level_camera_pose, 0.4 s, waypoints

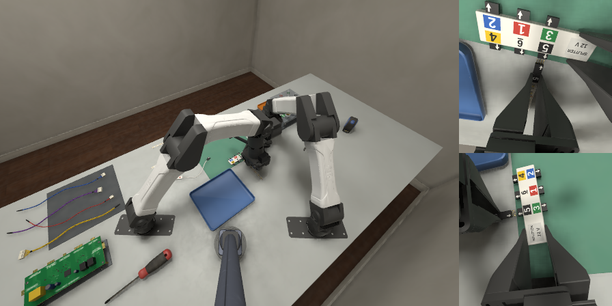R 80 619 464, -52 76 -38, -59 0 81, 25. L 81 621 401, 9 99 -15, 81 1 59, 9. Camera 634, 0 81 59, 100 0 0
R520655366448576462441500581025 L520655350509599485581501559009

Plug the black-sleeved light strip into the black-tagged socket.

R520655366448576462441500581015 L520655351509599486580501559000
